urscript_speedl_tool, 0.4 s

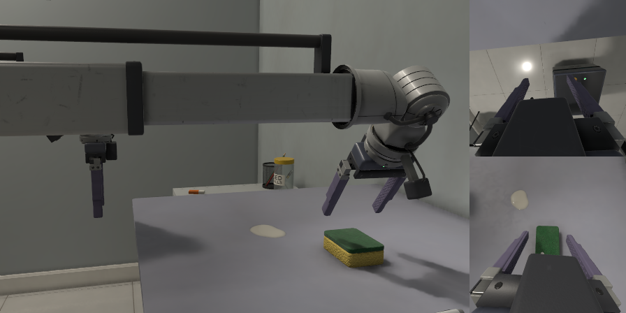R 199 199 700, -13 77 62, 98 0 20, 80. L -286 252 888, 0 100 0, 25 0 -97, 80. Camera 286, 0 16 99, 100 0 0

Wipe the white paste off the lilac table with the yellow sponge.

speedl(in_tool([-0.020, 0.001, 0.022, 0.00, 0.04, 0.00]), a=5) # right
rq_move(0) # right
speedl(in_tool([-0.001, -0.001, 0.036, 0.00, 0.00, 0.00]), a=5) # left
rq_move(0) # left
